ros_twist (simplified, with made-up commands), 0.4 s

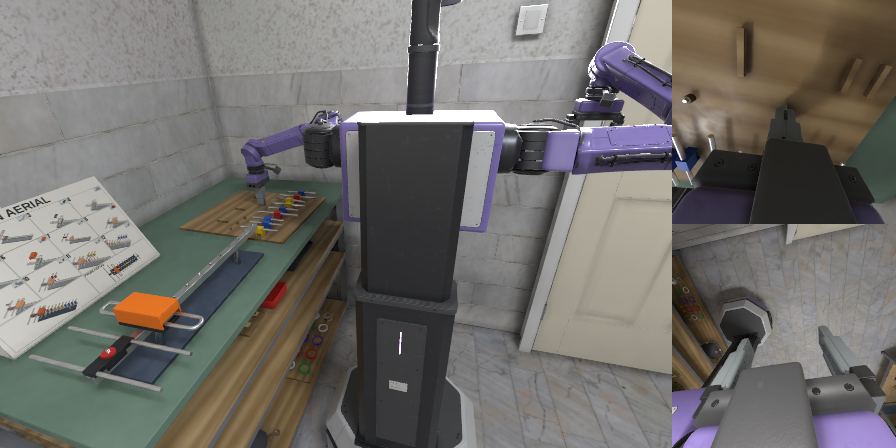R 322 -442 1066, 0 0 -100, 0 -100 0, 94. L 359 636 812, 0 0 -100, 100 -5 0, 3. Base. Camera -732 -41 1315, 85 28 -45, 28 -96 -5

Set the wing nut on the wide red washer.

right_twist: {linear: {x: 0.000, y: 0.000, z: 0.000}, angular: {x: 0.00, y: 0.00, z: 0.00}}
right_gripper: {position: 0.094}
left_twist: {linear: {x: -0.015, y: -0.002, z: 0.043}, angular: {x: 0.00, y: 0.00, z: 0.00}}
left_gripper: {position: 0.000}
cmd_vel: {linear: {x: 0.000, y: 0.000}, angular: {z: 0.000}}
